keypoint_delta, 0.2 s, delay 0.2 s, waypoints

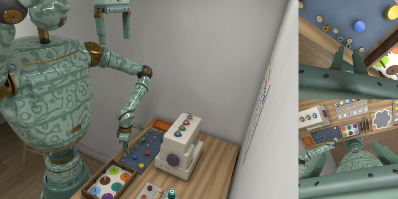R -101 135 669, 5 100 -3, -50 0 -87, 110. L -100 781 895, -1 100 -1, -8 -1 -100, 22. Base. Camera 847, 2 46 89, 100 -4 0

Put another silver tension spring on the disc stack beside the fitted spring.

R500500500 L498516499501501495501501504 B500500500
